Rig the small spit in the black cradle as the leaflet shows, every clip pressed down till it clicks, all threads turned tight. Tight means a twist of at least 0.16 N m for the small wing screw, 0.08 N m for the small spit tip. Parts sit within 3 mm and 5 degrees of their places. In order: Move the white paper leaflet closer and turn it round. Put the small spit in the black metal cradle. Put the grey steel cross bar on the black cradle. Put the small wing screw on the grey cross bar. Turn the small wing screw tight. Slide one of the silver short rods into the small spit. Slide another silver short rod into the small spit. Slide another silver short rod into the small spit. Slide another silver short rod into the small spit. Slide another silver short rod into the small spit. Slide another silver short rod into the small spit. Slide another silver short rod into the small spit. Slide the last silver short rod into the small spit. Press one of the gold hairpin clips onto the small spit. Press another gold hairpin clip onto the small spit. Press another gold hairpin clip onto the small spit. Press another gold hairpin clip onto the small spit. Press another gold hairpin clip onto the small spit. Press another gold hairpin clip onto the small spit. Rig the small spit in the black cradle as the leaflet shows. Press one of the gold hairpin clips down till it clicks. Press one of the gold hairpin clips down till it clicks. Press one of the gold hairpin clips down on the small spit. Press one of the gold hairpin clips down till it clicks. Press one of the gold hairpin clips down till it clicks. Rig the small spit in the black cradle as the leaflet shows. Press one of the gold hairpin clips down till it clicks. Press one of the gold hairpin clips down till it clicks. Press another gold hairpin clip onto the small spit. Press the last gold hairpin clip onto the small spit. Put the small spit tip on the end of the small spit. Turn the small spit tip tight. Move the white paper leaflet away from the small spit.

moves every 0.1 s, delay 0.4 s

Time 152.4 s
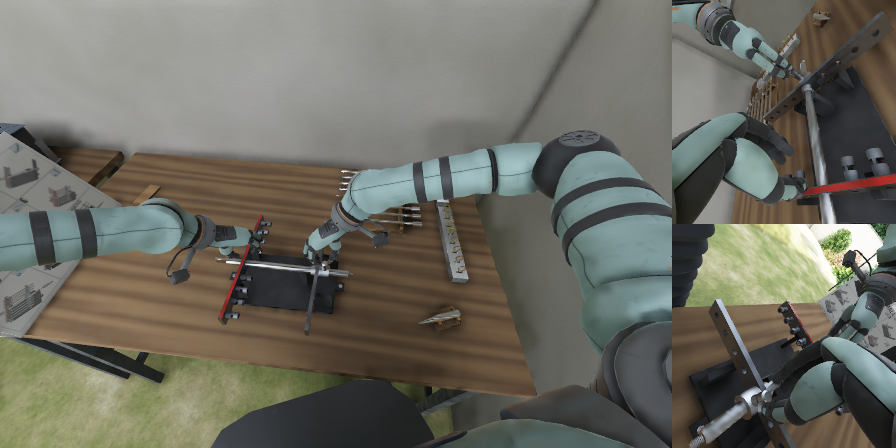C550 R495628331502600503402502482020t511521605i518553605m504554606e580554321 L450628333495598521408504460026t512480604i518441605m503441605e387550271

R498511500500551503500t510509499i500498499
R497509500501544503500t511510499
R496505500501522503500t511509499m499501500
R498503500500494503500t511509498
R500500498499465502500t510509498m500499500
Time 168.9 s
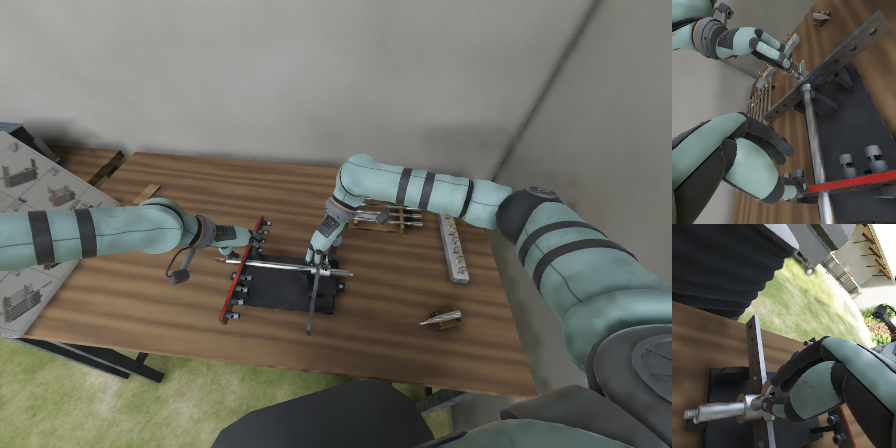C550 R496628330498600499427498432014t513525605i518549604m504554606e577577317 L451628333495598521408504460026t512480604i518441605m503441605e387550270

R501513498500518500500i501527503e511503494
Ri501528502
Ri501529502
Ri501530502
R499513499501513498500i501531502
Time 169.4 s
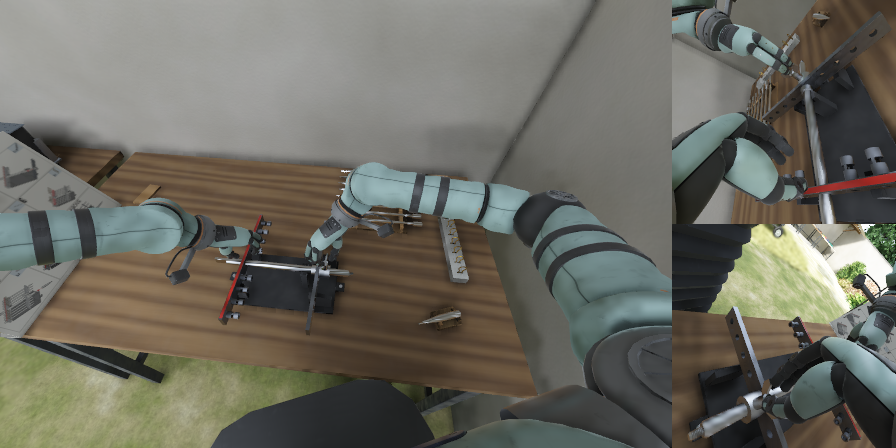C550 R496628330499600500408499461014t513525605i518549605m504554606e583577315 L450628333495598521408503460026t512480604i518441605m503441605e387550271

R498513499501533498500i501532502
R497512499500535499500i501533502
R497512500500519500500i501535502
hold
Ri500535501
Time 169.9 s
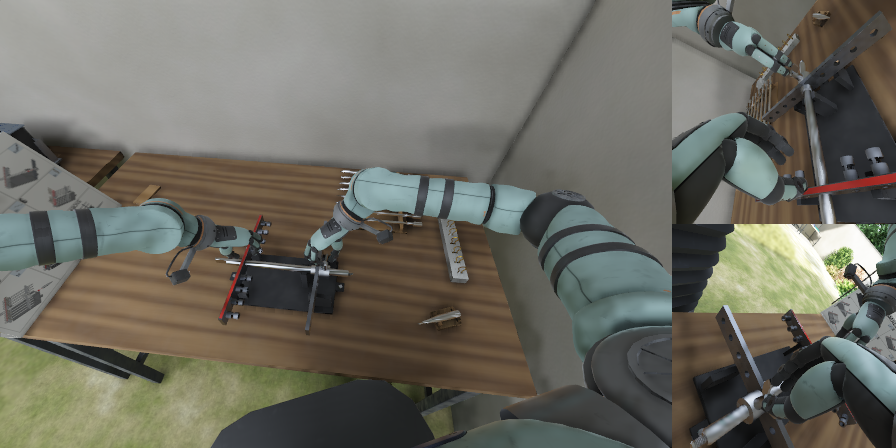C550 R496628330499600500404499471014t513525605i518549604m504554606e585576314 L450628333495598521408503460026t512480604i518441605m503441605e387550271

hold
R498513501500507498500i500535501
R497513501500518498500i500536501
R497512501500520499500
R497512502500511499500
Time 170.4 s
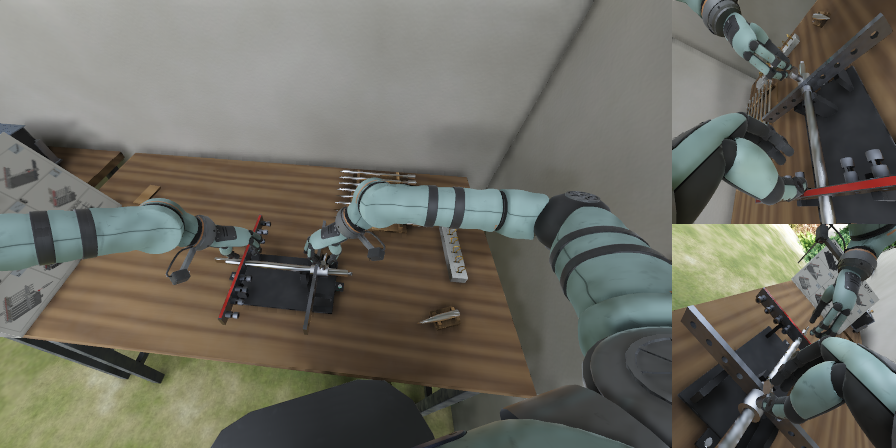C550 R495628330498600500400498502015t513525605i518550604m504554606e588575313 L450628333495598521408503460026t512480604i518441605m503441605e386550271

Ri500537501
hold
hold
R497513503500523498500i500539500
R496513503500541498500e492530490
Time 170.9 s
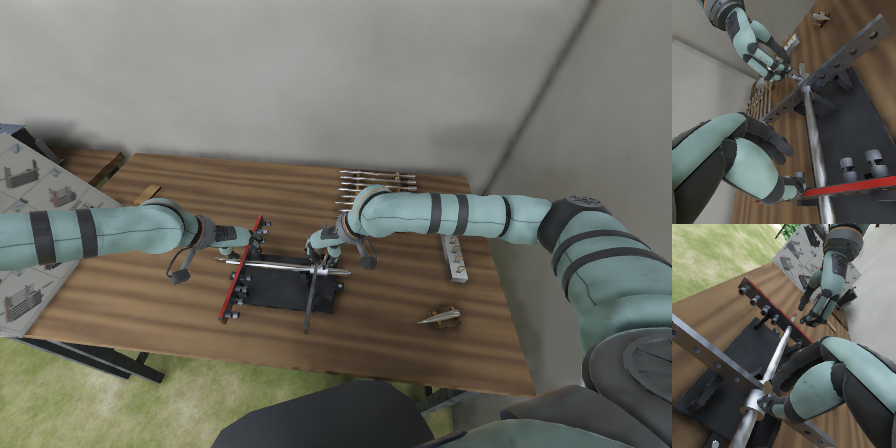C550 R495628330498600500403498522015t513525605i517550604m504554606e589576313 L450628334495598521408503460026t512480604i518441605m503441605e386550272

R496512504500530499500
Ri500516500
Ri500478501
Ri500471501
R502497496i500477499
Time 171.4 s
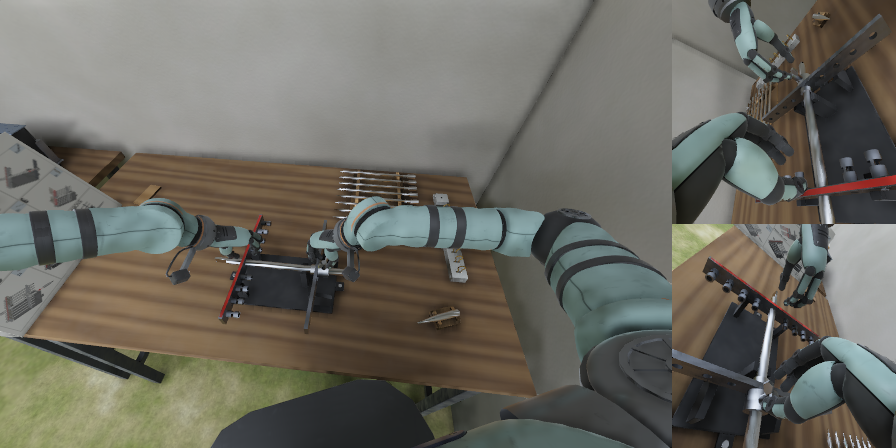C550 R495630330500600500416500554027t513525605i518575607m504554606e588581311 L450628333495598521408503460026t512480604i518441605m503441605e387550271

Ri500489498
R500500498
R500500499
hold
hold
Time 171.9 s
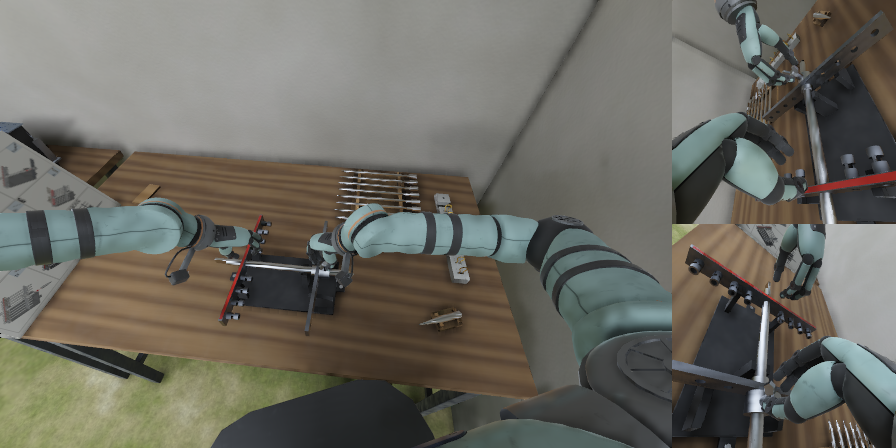C550 R495631329500600500419500558018t513524605i518557606m504554606e588584308 L451627332495598521408504460026t512480604i518441605m503441605e387549270

hold
R500499498500521500500
R500500499500539500500
R500499500501529500500
R499498500501511500500
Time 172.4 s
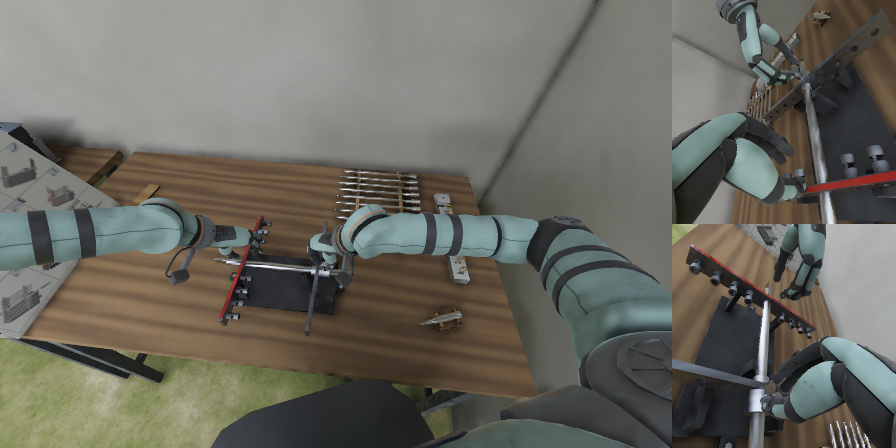C550 R495631329500600500419500558017t513525605i518554605m504554606e588584308 L451628332495598520408504460026t512480604i518441605m503441605e387550269

hold
hold
hold
hold
R500499499
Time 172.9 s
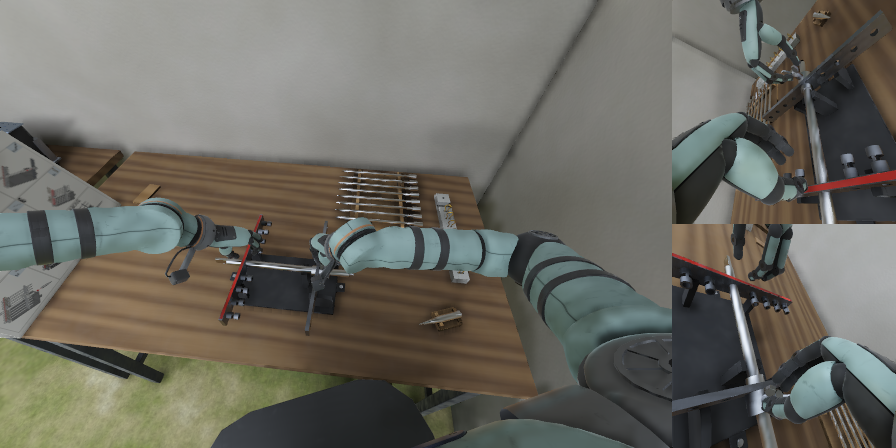C550 R495631329500600500447500585017t513525605i518554605m504554606e583591306 L451628333495598521408504460026t512480604i518441605m503441605e387550270

R499500500
hold
hold
hold
R500498500500521500500
R500498500500539500500
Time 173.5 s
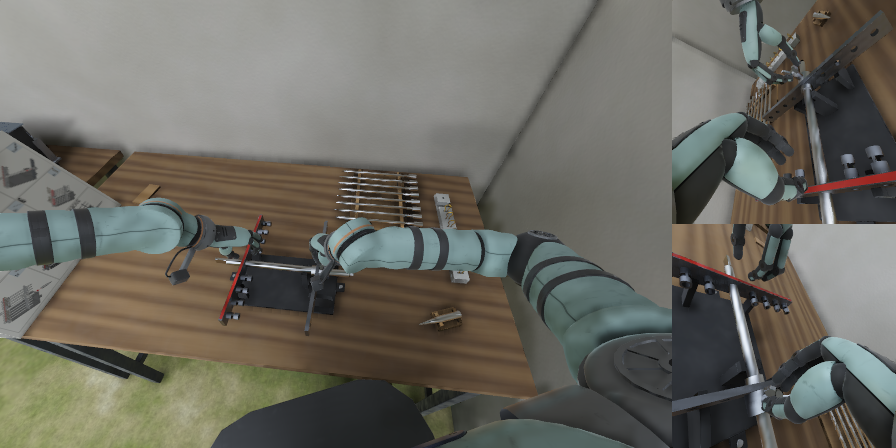C550 R494632329500600500447500585017t513525605i518554605m504554606e582591306 L451628333495598521408504460026t512480604i518441605m503441605e387550270

R499498500501528500500
R499499499501510500500
hold
hold
R501499500500522500500
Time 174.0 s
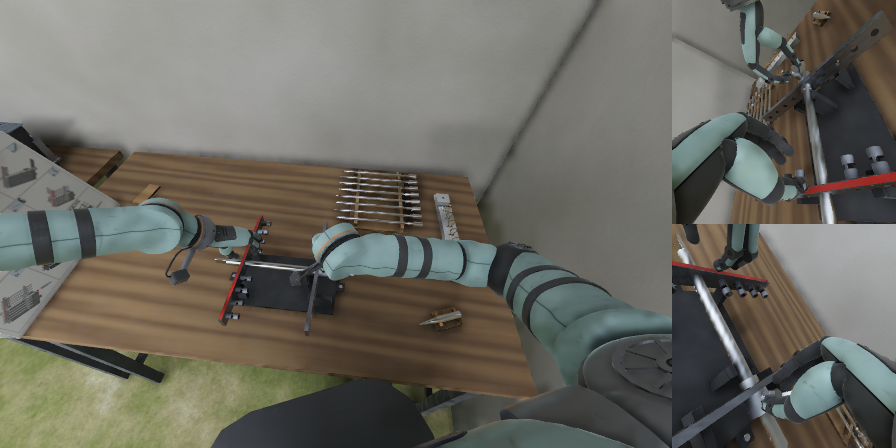C550 R494632329499600500478500598017t513524605i518554605m504554606e575597305 L451628333495598521408503460026t512480604i518441605m503441605e387550270

R500499501499539500500t500501499
R499499500500527499500t501502499m500499499
R499499498501510499500t504503499
Rm499497499
Rt507503500
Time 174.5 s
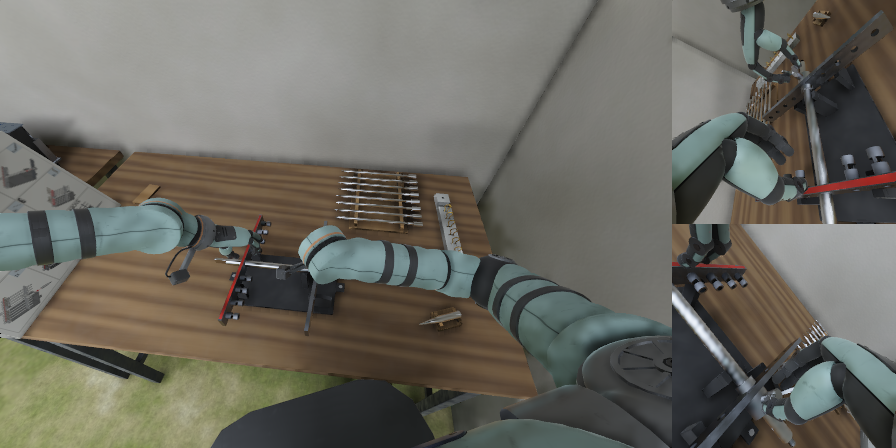C550 R494632330499600500504500600019t511523605i518554605m504556606e569602302 L450628333495598521408503460026t512480604i518441605m503441605e387550270

R501498499500501500500t508504500m499496499
R501498500500506500500t509504500m499495499
R501499500500511500500t510505499
R501499499500509500500t511506499m499495498
Rt513506499m499494498
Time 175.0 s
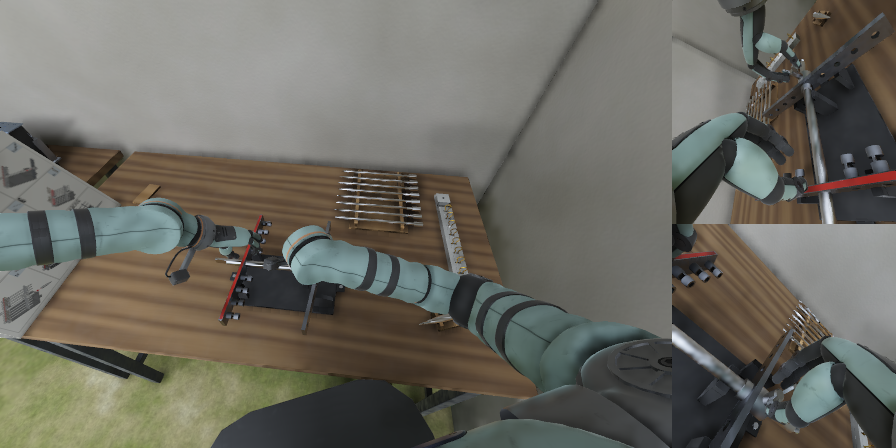C550 R494632330500600500520500598020t508523604i518554605m504557606e561608296 L451628333495598521408504460026t512480604i518441605m503441605e387550270

Rt514507499
Rt515508499m498493498
Rt516504499i500504500m498496498 L501498499
Rt517502499i500505500m498499498 L501494499
R501499499500501500500t518502499i500505500 L501488498e500491500
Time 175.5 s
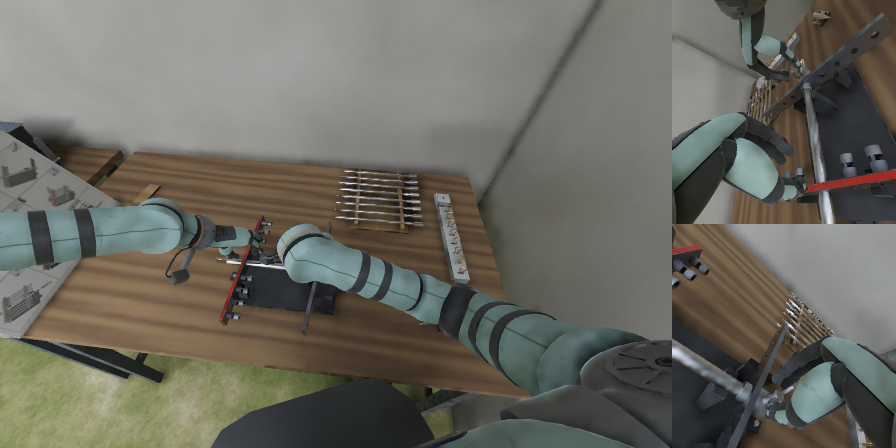C550 R494632330500600500529500596021t507522604i518554605m504557606e557611292 L451628333495598521408504460026t512480604i518441605m503441605e387550270

R501499499500498500500t519502499m497500498 L501479498
R501498498500494500500t520502499 L502470498
R501498498500488500500t520502499m497500499 L501461499
R501498499500482500500t518503498m498500499 L501455499
R501497498500476500500t496499501m499500500 L501453499
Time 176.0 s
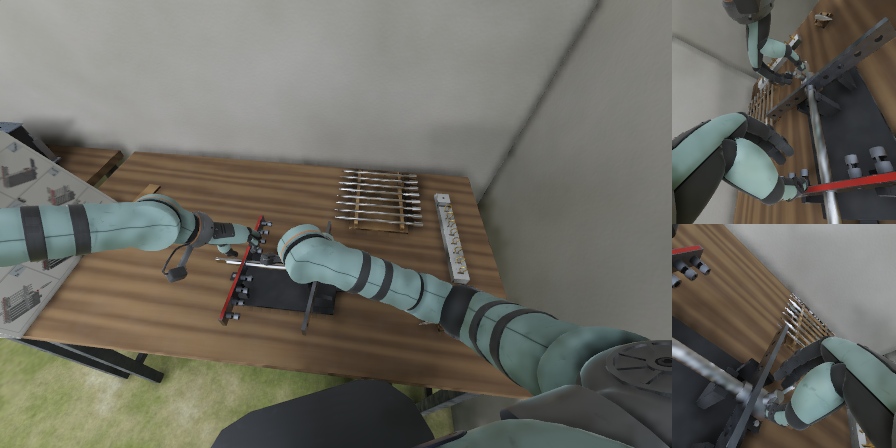C550 R494632330500600500528500596024t508521604i518559605m504557605e557611293 L451624333495598521408504460026t512480604i518441605m503441605e387548269

R501497498500473500500t490497501m501501501 L501452498e499475493
R501494498500476501500t487497501m502502501 L501452498
R501489499500481501500t491498500m502501501 L501453499
R504483501500488500500t494499500 L500459499
R509478505500495500500t497502500i500497500m501498500 L500467499
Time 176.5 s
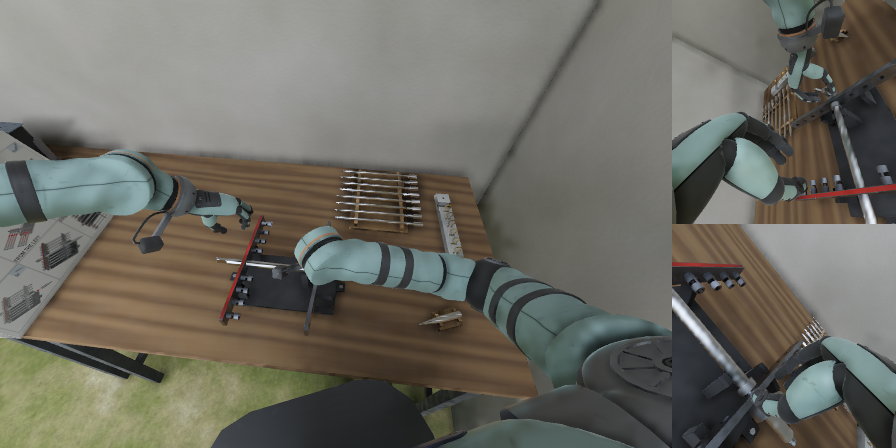C550 R494632330500600500494500600025t524521604i518560605m501558604e568603301 L451602332495598521408504460026t512480604i518441605m503441605e385536266

R518476512500500500500t499504500i500495500m500495500e516482508 L500476499
R527475519500503500500i500495500 L501485499
R533476523500504500500t500504500 L501493500
R538477526501504499500t501508498i500495498m500498499
R540478527501504499500t500500501i500499500m500499500
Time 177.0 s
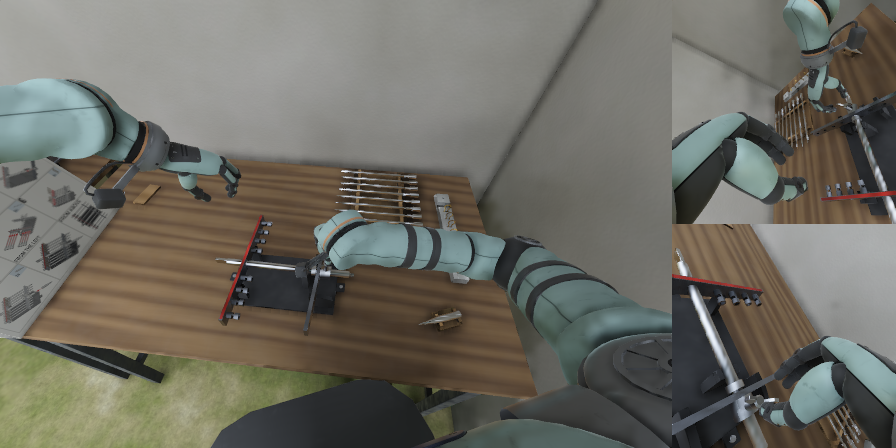C550 R497624331500600501470499595026t513520604i518558605m503559605e577594306 L450580332495598521408504460026t512480604i518441605m503441605e384525261

R539478527501505500500t500504499i500496499m500498500 L501499498
R539477527501505500500t501511497i500492498m500496499
R539477527501504499500t500499500i500501500m500500501
R538477527501504499500i500504501
R538477528501505499500m500502501
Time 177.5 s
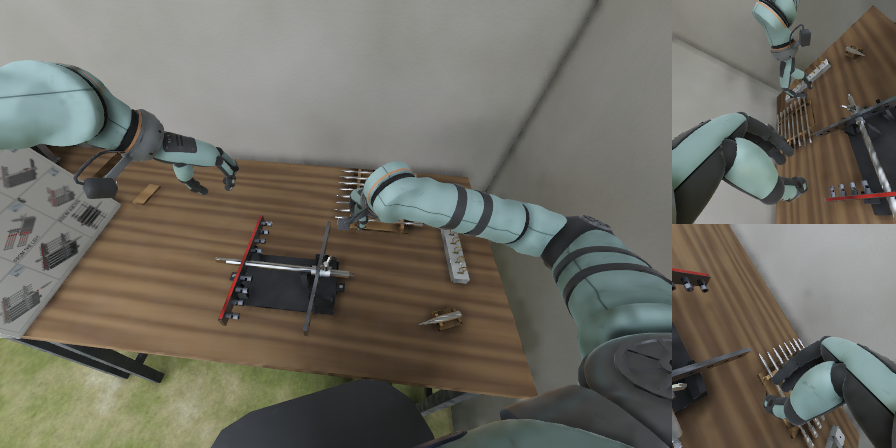C550 R516611346500600502477499597015t513526604i518553605m503554605e592582307 L450578332495598521408504460026t512480604i518441605m503441605e384524261

R539477528501505499500
R539477527501504500500
R539477526501504500500
R538478526502505499500
R534480524502504499500
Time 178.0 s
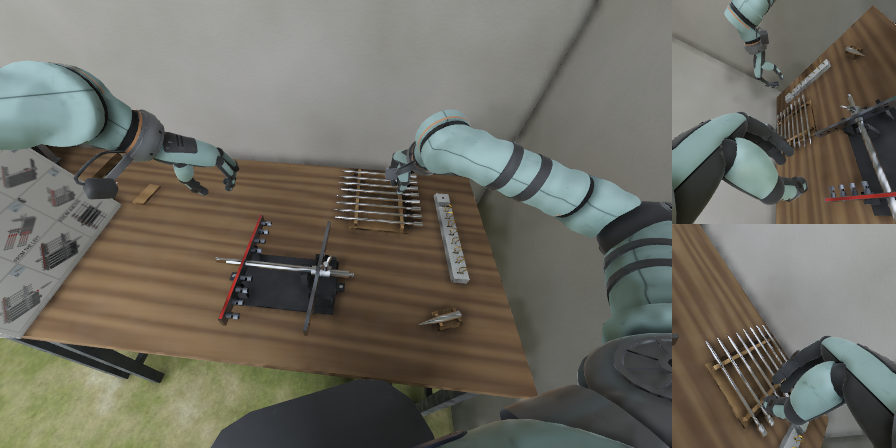C550 R538599362501600503485498599015t513525604i518553605m503554605e605570303 L450578332495598521408503460026t512480604i518441605m503441605e384524261

R530482521501503499500
R521486514501503499500
R512491507
R505495503
hold
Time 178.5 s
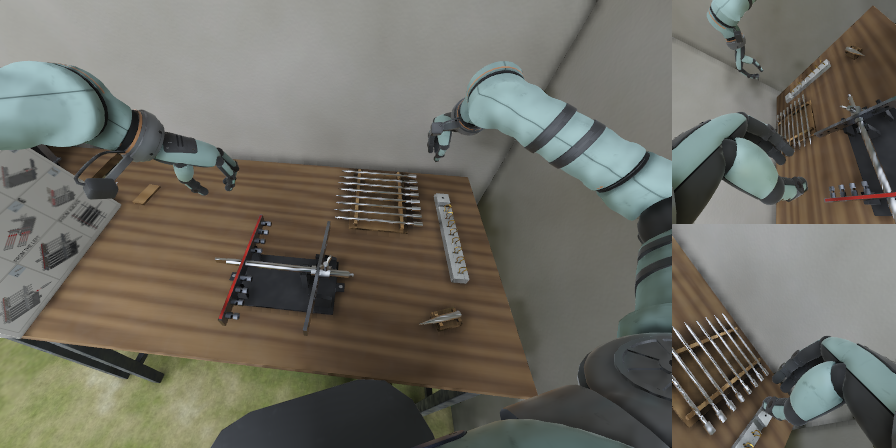C550 R558588377502600504493496600016t513525604i518554605m503554605e611562300 L450578332495598521408503460026t512480604i518441605m503441605e384524261

hold
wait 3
R498498498 L498499499
hold
hold
hold
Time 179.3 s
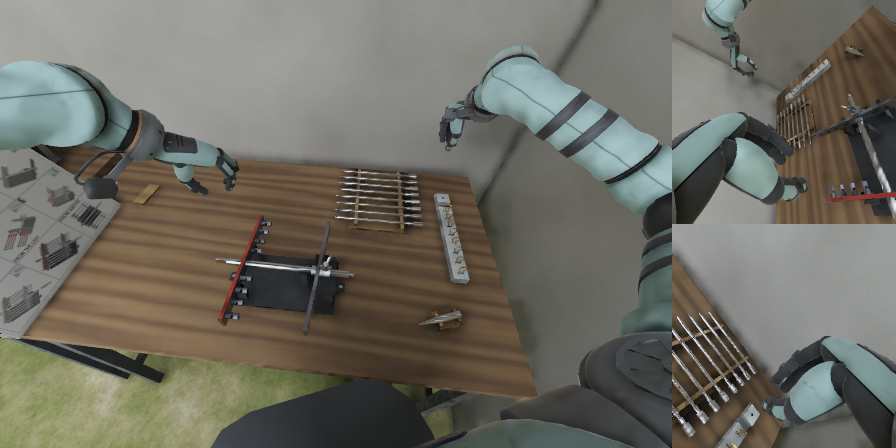C550 R563585381503600505495496600016t513525604i518554605m503554605e611560300 L450578332495598521408503460026t512480604i518441605m503441605e384524261

B501503500
B504512501
B508524502
B512535503
B516545504
